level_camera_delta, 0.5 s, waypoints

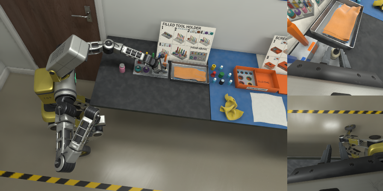R -203 1205 458, 0 100 0, -99 0 -13, 25. L 250 1333 994, 73 68 8, 10 0 -99, 25. Base. Camera 1387, 5 87 49, 100 -6 0

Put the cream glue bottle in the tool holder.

L500508500500500500494 B500500500
